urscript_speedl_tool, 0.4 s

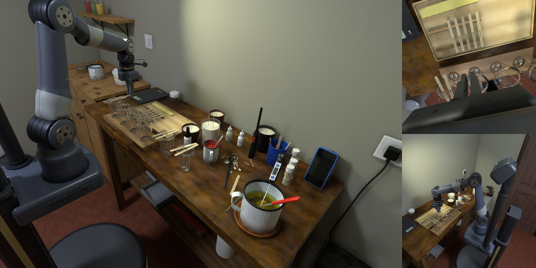R -328 453 1055, 0 100 0, 73 0 -68, 9. Base. Camera 618, 2 54 84, 100 -4 0

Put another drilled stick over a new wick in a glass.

speedl(in_tool([0.002, -0.004, 0.010, 0.00, 0.00, 0.00]), a=5)
rq_move(241)
set_base([0.000, 0.000, 0.000])
